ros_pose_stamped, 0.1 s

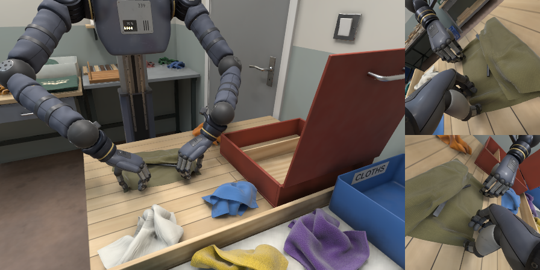R 522 -136 815, 0 -1 -100, 10 99 -1, 30, tips 15 23 124, 21 68 125, 4 67 125, -12 65 121, -27 70 109. L 531 52 815, 0 1 -100, -1 100 1, 26, tips 15 -25 125, 21 -66 126, 4 -66 125, -13 -65 121, -28 -70 109. Base. Camera 1165 -195 1304, -81 37 -46, 41 91 1
right_pose: {position: {x: 0.5216, y: -0.1363, z: 0.8146}, orientation: {x: 0.052, y: 0.999, z: -0.006, w: 0.000}}
right_gripper: {position: 0.0295}
right_thumb: {thumb_x: 0.0147, thumb_y: 0.0230, thumb_z: 0.1244}
right_index: {index_x: 0.0207, index_y: 0.0681, index_z: 0.1249}
right_middle: {middle_x: 0.0043, middle_y: 0.0671, middle_z: 0.1248}
right_ring: {ring_x: -0.0124, ring_y: 0.0654, ring_z: 0.1214}
right_little: {little_x: -0.0272, little_y: 0.0703, little_z: 0.1093}
left_pose: {position: {x: 0.5306, y: 0.0518, z: 0.8152}, orientation: {x: 0.005, y: -1.000, z: -0.004, w: 0.001}}
left_gripper: {position: 0.0261}
left_thumb: {thumb_x: 0.0154, thumb_y: -0.0250, thumb_z: 0.1248}
left_index: {index_x: 0.0210, index_y: -0.0660, index_z: 0.1256}
left_middle: {middle_x: 0.0040, middle_y: -0.0660, middle_z: 0.1252}
left_ring: {ring_x: -0.0126, ring_y: -0.0654, ring_z: 0.1215}
left_little: {little_x: -0.0279, little_y: -0.0698, little_z: 0.1094}
base: {forward: 0.0000, left: 0.0000, turn_left: 0.000}

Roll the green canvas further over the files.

right_pose: {position: {x: 0.5215, y: -0.1335, z: 0.8094}, orientation: {x: 0.052, y: 0.999, z: -0.009, w: -0.002}}
right_gripper: {position: 0.0222}
right_thumb: {thumb_x: 0.0147, thumb_y: 0.0273, thumb_z: 0.1243}
right_index: {index_x: 0.0207, index_y: 0.0652, index_z: 0.1250}
right_middle: {middle_x: 0.0043, middle_y: 0.0631, middle_z: 0.1248}
right_ring: {ring_x: -0.0124, ring_y: 0.0604, ring_z: 0.1214}
right_little: {little_x: -0.0272, little_y: 0.0653, little_z: 0.1093}
left_pose: {position: {x: 0.5308, y: 0.0499, z: 0.8101}, orientation: {x: 0.004, y: -1.000, z: -0.008, w: 0.001}}
left_gripper: {position: 0.0163}
left_thumb: {thumb_x: 0.0154, thumb_y: -0.0310, thumb_z: 0.1248}
left_index: {index_x: 0.0210, index_y: -0.0600, index_z: 0.1256}
left_middle: {middle_x: 0.0040, middle_y: -0.0610, middle_z: 0.1252}
left_ring: {ring_x: -0.0126, ring_y: -0.0604, ring_z: 0.1214}
left_little: {little_x: -0.0270, little_y: -0.0652, little_z: 0.1094}
base: {forward: 0.0001, left: 0.0000, turn_left: 0.000}
